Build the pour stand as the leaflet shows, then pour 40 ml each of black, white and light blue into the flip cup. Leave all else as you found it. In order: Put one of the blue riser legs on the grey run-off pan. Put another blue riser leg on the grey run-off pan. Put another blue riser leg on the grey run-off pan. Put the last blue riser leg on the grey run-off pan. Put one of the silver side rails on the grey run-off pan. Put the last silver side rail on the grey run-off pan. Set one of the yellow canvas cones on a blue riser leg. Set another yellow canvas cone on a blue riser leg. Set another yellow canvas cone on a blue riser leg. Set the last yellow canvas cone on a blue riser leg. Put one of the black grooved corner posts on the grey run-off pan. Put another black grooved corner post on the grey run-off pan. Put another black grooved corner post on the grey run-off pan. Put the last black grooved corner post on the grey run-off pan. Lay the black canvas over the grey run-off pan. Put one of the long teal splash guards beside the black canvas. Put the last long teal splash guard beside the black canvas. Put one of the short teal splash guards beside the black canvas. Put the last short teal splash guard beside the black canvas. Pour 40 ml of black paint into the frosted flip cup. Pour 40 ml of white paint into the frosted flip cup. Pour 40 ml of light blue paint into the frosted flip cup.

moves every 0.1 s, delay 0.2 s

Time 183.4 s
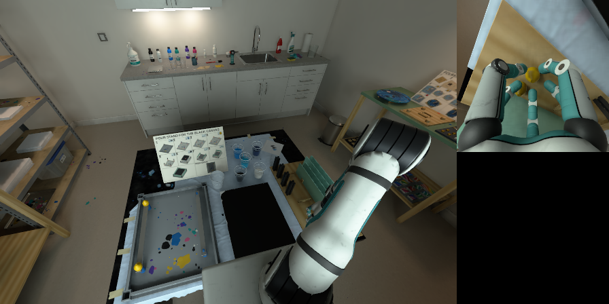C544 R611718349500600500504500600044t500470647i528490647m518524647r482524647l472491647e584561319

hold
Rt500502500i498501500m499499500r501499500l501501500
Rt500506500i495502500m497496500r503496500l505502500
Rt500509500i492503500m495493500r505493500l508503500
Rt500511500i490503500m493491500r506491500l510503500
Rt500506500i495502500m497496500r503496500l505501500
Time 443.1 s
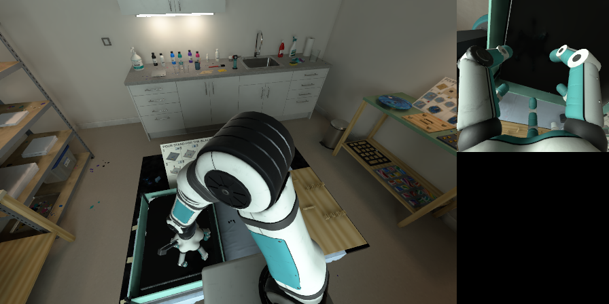C544 R467692313500600499537500593100t500437647i553483647m533545647r467545647l447482647e508539289

R524501533501519500500t500502500i491503499m494492499r505492499l509503499
R524501533501519500500t500501500i499500500m500499500r500499500l501500500
R523501532500519499500t500502500i501500500m501501500
R523501531500519499500t500502500r498503500l497499500
R524501531501519500500
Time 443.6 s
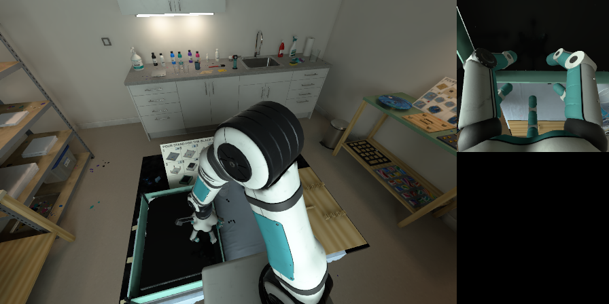C544 R479693331500600500567500575088t500445647i548484647m530541647r470541647l452484647e512540297

R524502531501518500500
R523501531501518500500
R522501531501519499500
R521501532501519499500
R521502533500519500500
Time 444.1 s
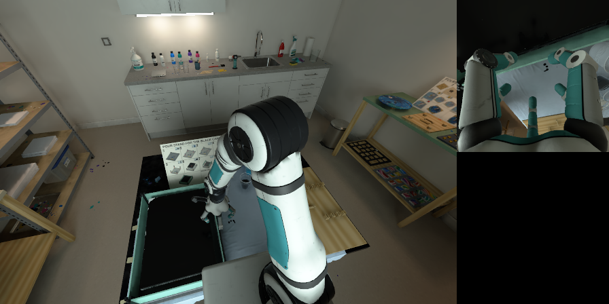C544 R491694348500600499588501547090t500447647i550484647m531543647r468543646l450484647e517542306

R521502533500519500500
R521501533501519500500
R520501533501519499500
R520501534501519499500
R520501534500518500500
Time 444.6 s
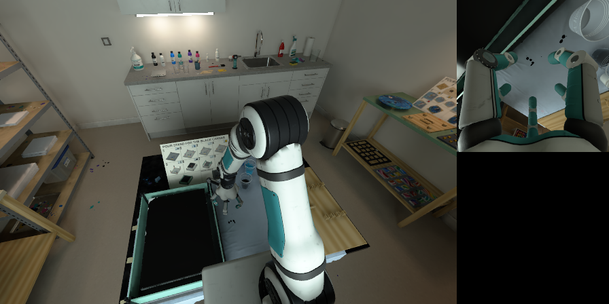C544 R501696366500600500599500513090t500447647i550484647m531543647r468543646l450484647e521546315

R520501534500518500500
R520501533501519500500
R519501533501519500500
R519501533501519500500
R520501534500519500500
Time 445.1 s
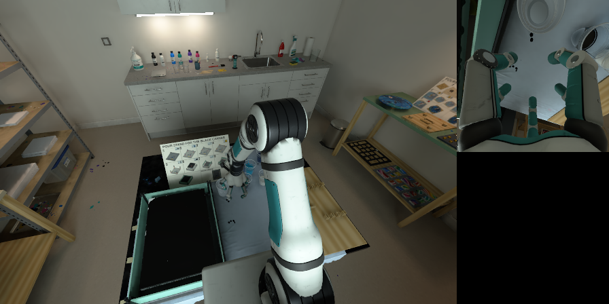C544 R511697384500600499598500479091t500447647i550484647m531543647r468543646l450484647e526552325

R520501534500519500500
R520501534500519499500
R520502533501519499500
R520502533501518500500
R519503532501518500500
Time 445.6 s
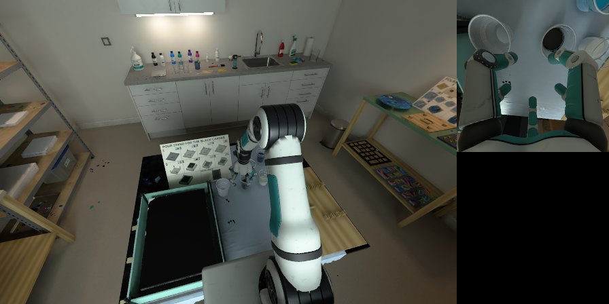C544 R521698403500600499584499446091t500447647i550484647m531543647r468543646l450484647e530559334

R517509529501516500500
R513514522501512500500
R508515511500507500500
R502513503
R500508499
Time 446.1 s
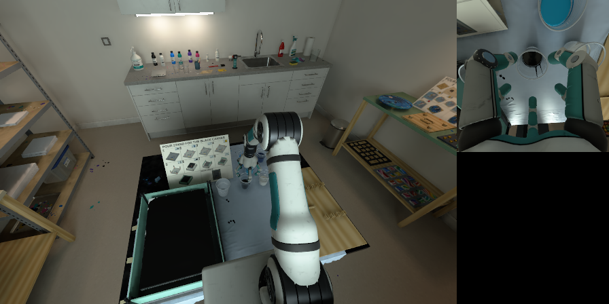C544 R529703417500600499566500425091t500447647i550484647m531543647r468543646l450484647e535570342

R500503498
hold
R500500499
hold
hold
hold
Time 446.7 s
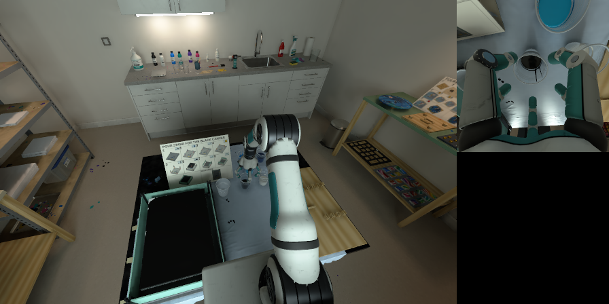C544 R529706418500600499565500424091t500447647i550484647m531543647r468543646l450484647e535572345

R501499499
hold
R501499498
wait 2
R500503499500495500500
R499508498500490500500
R498511498501487500500
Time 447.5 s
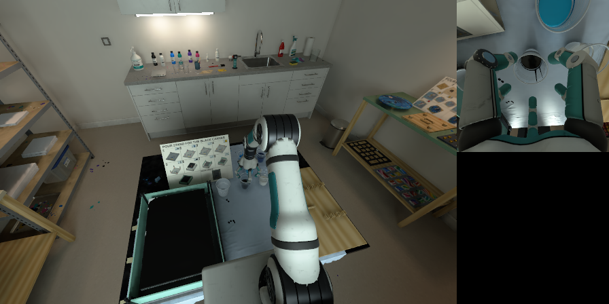C544 R529706417500600500566500425091t500447647i550484647m531543647r468543646l450484647e535572345

R498513499501487500500
R499520498500488500500
R499527498500490500500
R500525499501494500500
R501518499
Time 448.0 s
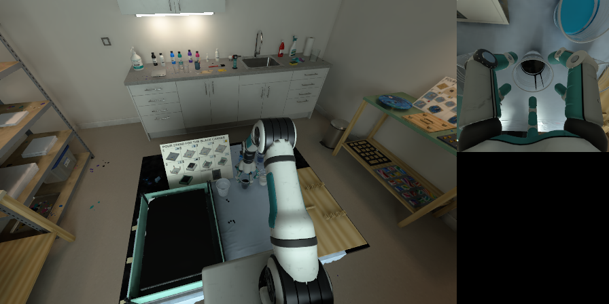C544 R528715417500600500581500441091t500447647i550484647m531543647r468543646l450484647e534577347

R501509499
R501502499500500500500
hold
Rt500502500i498500500m499499500r501499500l502500500
Rt500505500i495502500m497496500r503496500l505502500
Rt500508500i492503500m495493500r505493500l508503500
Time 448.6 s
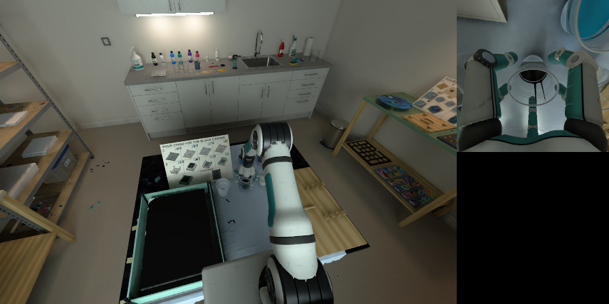C544 R528722417500600500583500444090t500447647i550484647m531543647r468543646l450484647e534582350

Rt500510500i490503500m494491500r507491500l510503500
Rt500511500i489503500m493490500r507491500l511503500
Rt500503499i497501499m498497499r502498499l503501499
Rt500506498i491503498m495493498r505494498l508503498
Rt500507498i490503497m494492497r506492497l510503497
